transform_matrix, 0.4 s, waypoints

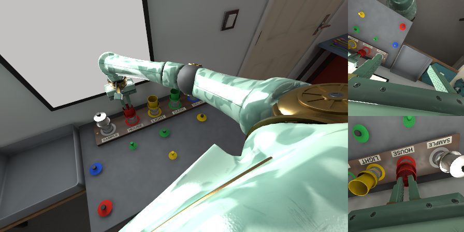R 572 -183 137, 0 0 -100, 25 97 0, 12. L 385 148 470, 0 0 -100, 0 100 0, 110. Base. Head -41 52. Camera 92 -50 631, 46 -41 -79, -66 -75 0
right matrix: -0.967 0.254 0.003 0.572 0.254 0.967 0.002 -0.183 -0.002 0.003 -1.000 0.137; gripper: 0.012
left matrix: -1.000 -0.002 -0.004 0.385 -0.002 1.000 0.000 0.148 0.004 0.000 -1.000 0.470; gripper: 0.110
base: 0.000 0.000 0.000
head: -0.721 0.910

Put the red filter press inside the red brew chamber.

right matrix: -0.967 0.254 0.006 0.573 0.254 0.967 0.003 -0.183 -0.005 0.004 -1.000 0.120; gripper: 0.007
head: -0.719 0.910
